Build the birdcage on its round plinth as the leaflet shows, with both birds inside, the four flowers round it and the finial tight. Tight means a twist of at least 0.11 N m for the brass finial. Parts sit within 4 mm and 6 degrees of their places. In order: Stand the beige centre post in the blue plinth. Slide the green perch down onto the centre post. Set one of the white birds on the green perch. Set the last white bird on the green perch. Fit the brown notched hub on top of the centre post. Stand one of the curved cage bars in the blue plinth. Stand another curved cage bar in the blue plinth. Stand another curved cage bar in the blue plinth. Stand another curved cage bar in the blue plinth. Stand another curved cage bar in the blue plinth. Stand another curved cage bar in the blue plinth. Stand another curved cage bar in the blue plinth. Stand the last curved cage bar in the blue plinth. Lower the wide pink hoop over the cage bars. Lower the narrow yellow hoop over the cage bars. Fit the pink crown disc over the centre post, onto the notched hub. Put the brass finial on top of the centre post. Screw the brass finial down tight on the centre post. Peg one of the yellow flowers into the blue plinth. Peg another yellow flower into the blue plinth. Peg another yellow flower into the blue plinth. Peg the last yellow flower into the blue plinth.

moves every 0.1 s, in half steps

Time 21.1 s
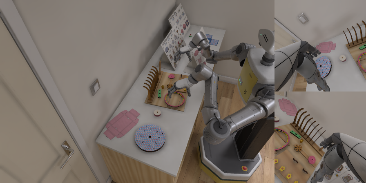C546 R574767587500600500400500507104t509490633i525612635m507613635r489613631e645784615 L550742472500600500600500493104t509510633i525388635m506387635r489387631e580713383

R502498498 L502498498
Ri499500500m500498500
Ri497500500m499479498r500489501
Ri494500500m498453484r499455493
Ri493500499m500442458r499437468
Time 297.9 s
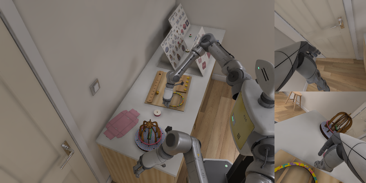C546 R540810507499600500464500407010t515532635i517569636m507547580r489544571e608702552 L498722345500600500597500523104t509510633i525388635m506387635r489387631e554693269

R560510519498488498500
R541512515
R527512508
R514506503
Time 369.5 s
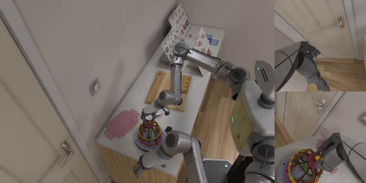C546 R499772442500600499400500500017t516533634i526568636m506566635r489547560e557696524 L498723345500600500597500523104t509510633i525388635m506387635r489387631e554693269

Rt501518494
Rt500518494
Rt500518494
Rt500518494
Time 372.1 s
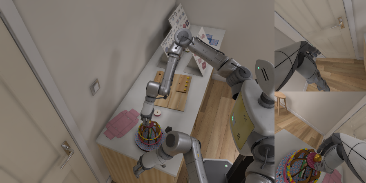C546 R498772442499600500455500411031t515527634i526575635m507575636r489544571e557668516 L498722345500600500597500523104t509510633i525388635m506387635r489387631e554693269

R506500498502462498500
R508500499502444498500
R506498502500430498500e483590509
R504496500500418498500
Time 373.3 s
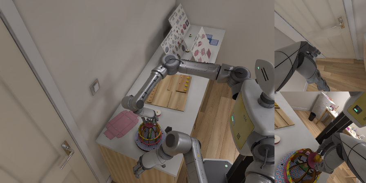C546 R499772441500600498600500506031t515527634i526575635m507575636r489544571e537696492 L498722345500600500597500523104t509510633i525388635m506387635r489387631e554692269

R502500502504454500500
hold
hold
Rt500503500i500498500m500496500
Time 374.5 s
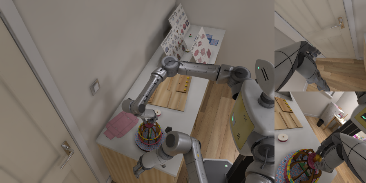C546 R499772441500600500599500517020t515530634i526568636m507566635r489544571e535697489 L498722345500600500597500523104t509510633i525388635m506387635r489387631e554692269

Rt501512498r500500497
R504498502500520502500t501512497i499496499m500494498r500500497e500498504
R504498502500564502500t501512497i499495499m500493498r500500497
R502498504500598500500t501513496i499494498m500493497r500500497e520498549
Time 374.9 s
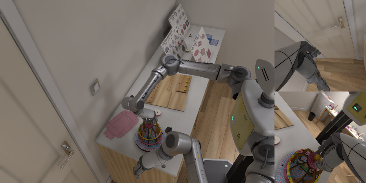C546 R499772441500600500599500485018t516532634i525568635m507566636r489544567e536697492 L498723345500600501597500523104t509510633i525388635m506387635r489387631e554692269

R502498506498608500500t501515496i499493498m500492497r500500497
R502498504498610500500t501516495m500491496r500501497e540488577
R502498504498610500500t501517495i499493498r500501497
R502498502498610502500t501517495r500501497e551476578
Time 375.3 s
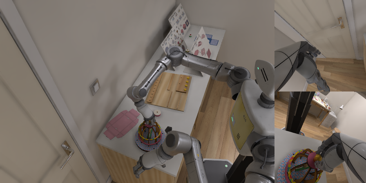C546 R499772442500600501555501417018t516532634i526568635m507565635r489545563e545693508 L498722345500600500597500523104t509510633i525388635m506387635r489387631e554693269

R502498502498610502500t501517495r500501497
R504498502498602502500t501517495e549452554
R504498502496588502500t501517495r500501499
R502498500498578502500t501517495e520428504
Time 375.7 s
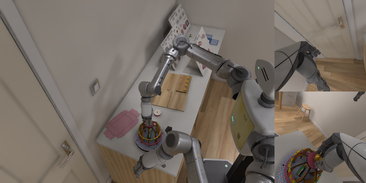C546 R499772442500600501486501401018t516532634i526567635m507565635r489546561e555683520 L498722345500600500597500523104t509510633i525388635m506387635r489387631e554693269

R502498500498566502500t501517495
R502498500498548502500t501517495
R506498500498536502500t501517495e501462484
R508498499498532502500t501517495
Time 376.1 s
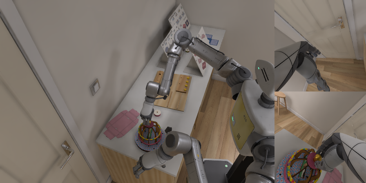C546 R498772442500600501455501411018t516532634i526568635m507565635r489546561e556668516 L498723345500600500597500523104t509510633i525388635m506387635r489387631e554693269

R510498499498530500500t501517495
R504498502498532500500t501517495
R502498502498534502500t501517495
R504500500500556502500t501517495e510570525
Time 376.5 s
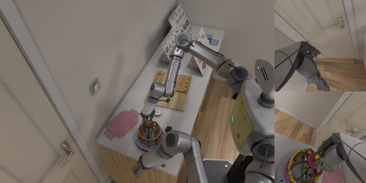C546 R499772442501600501430501429018t516532634i526567635m507565635r489546561e561681525 L498722345500600500597500523104t509510633i525388635m506387635r489387631e554693269

R504500498502586500500t501517495
R502498498500604502500t501517495
R502498498500608502500t501515496i499494498m499492497e459552463
R502498498500576502500t500507498i500497499m500496498
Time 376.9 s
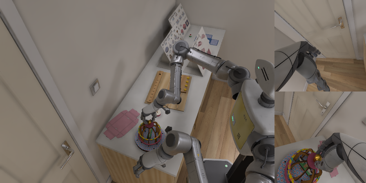C546 R499772442501600499400501495018t516532634i526568635m507565635r489546561e557695524 L498722345500600500597500523104t509510633i525388635m506387635r489387631e554693269

R504500498502530502500t500499500i500501500m501500500
R504500500m500501500
hold
Rt500500499i500501500m500501500
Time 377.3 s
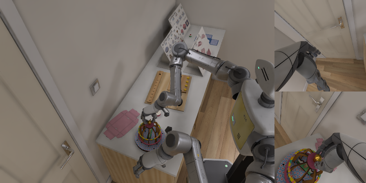C546 R499772442500600500400500502022t515530634i526569635m507567635r489546561e555696522 L498722345500600500597500523104t509510633i525388635m506387635r489387631e554693269

Rt500499500i500502500m500502500
Rt499495500i500506500m500506500r500499502
Rt499496500i500505500m500507500r500498505
Rt500498500i500503500r500497507
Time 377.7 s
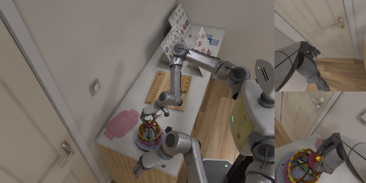C546 R499772442500600500400500501031t515526634i526574635m507573635r489544564e555696522 L498722345500600500597500523104t509510633i525388635m506387635r489387631e554693269

Rm500502500r500499506
R502498500500468500500r500500505
R502500500500422500500r500500504e535478535
R504500502500396500500
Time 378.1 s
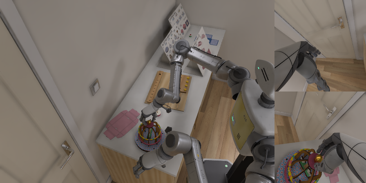C546 R499773441501600502407501464031t515527634i526574635m507574635r489543571e559694526 L498723345500600500597500523104t509510633i525388635m506387635r489387631e554693269

R504498504498392498500e517430507
R502494502496414500500
R500492500496448500500
R502496498498466500500
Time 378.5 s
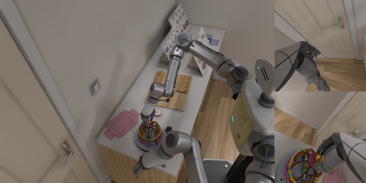C546 R499772442500600500440500420031t515527634i526574635m507574635r489543571e560680525 L498722345500600500597500523104t509510633i525388635m506387635r489387631e554693269

R502498498500468500500
R500498502500470500500
R496496504500472500500e478456458
R502498500502472500500
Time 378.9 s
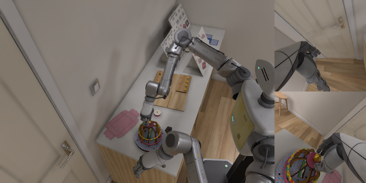C546 R498772442499600500459500409031t515527634i526574635m507574635r489543571e556668516 L498722345500600500597500523104t509510633i525388635m506387635r489387631e554693269

R508500497502458500500
R506498502502440500500
R506498502500430498500
R504498500500416496500
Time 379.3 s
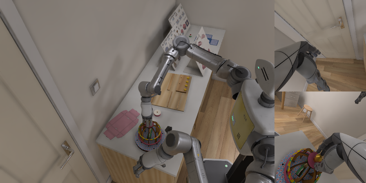C546 R499772442499600500505500400031t515527634i526574635m507574635r489543571e555683520 L498722345500600500597500523104t509510633i525388635m506387635r489387631e554693269

R504498500500402498500
R504498498500394498500e440554429
R502500498502392498500
R502498500504390500500e440530407
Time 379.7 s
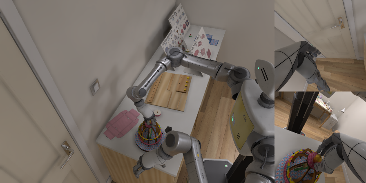C546 R499772441499600498575500434031t515527634i526574635m507574635r489543571e545695508 L498723345500600500597500523104t509510633i525388635m506387635r489387631e554693269

R504500502504390500500e446514404
R504498502504392500500e454500407
R502498502504392500500
R502498502504420500500e477502442
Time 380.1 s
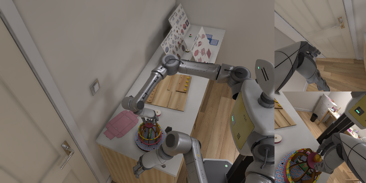C546 R499772441500600498600500509031t515527634i526574635m507574635r489543571e536696492 L498723345500600500597500523104t509510633i525388635m506387635r489387631e554692269

R502500504504464500500
hold
Rm500499500
Rt501503500i500497500m500496500
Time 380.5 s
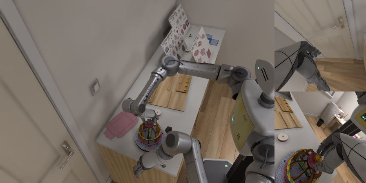C546 R499772442500600499599500517031t515527634i526574635m507574635r489543571e535696489 L498722345500600500597500523104t509510633i525388635m506387635r489387631e554693269

Rt501504500i500495500m500495500
R502498500t501504500m500494500
Rt501504500i500495500m500494500
Ri500495500m500494500
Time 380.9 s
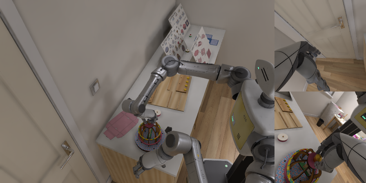C546 R499772441500600500599500517021t515531634i526569635m507567636r489543571e535696488 L498722345500600500597500523104t509510633i525388635m506387635r489387631e554693269

Rt500499500i500495500m500499499
Rt500504499i499499499m499498498
Rt501512497i499497499m499495498r500501497
Rt502517496i499496498m499493498r500500497
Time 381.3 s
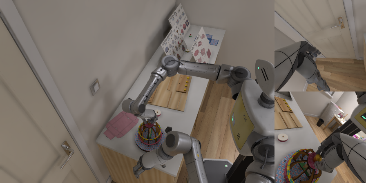C546 R499772441500600500599500517019t515532634i526568635m506566635r489544570e535696488 L498722345500600500597500523104t509510633i525388635m506387635r489387631e554693269

Rt501512497m500495499r500500497
R502498502500528502500t501511497i499494498m500494498r500500497
R502498502500574502500t501511497r500500497
R504498504500600500500t501512497r500500497e523500554
